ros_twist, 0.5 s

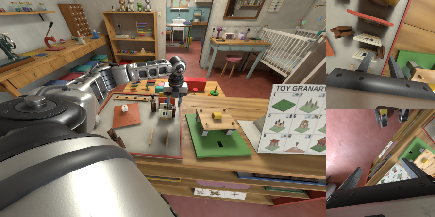R 343 -212 385, 0 0 -100, 0 100 0, 110. L 464 320 98, 0 0 -100, 64 -76 0, 46. Base. Head 43 43. Camera 100 57 481, 53 50 -68, 69 -73 0

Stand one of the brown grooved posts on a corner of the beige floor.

right_twist: {linear: {x: 0.000, y: 0.000, z: 0.000}, angular: {x: 0.00, y: 0.00, z: 0.00}}
right_gripper: {position: 0.110}
left_twist: {linear: {x: 0.001, y: -0.001, z: -0.055}, angular: {x: 0.01, y: 0.01, z: -0.02}}
left_gripper: {position: 0.046}
cmd_vel: {linear: {x: 0.000, y: 0.000}, angular: {z: 0.000}}
head: {pan: 0.00, tilt: 0.00}
